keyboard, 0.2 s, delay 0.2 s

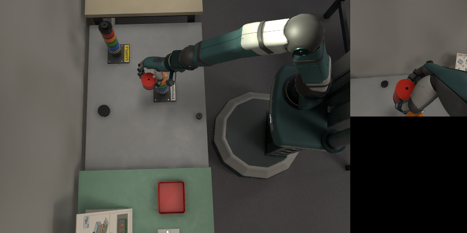R -101 1157 402, -25 91 -33, -80 0 60, 50, tips 16 13 124, 21 78 125, 4 77 126. Base. Camera 1478, 0 98 22, 100 0 0

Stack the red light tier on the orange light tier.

> d12 f9 w14 e2 x15
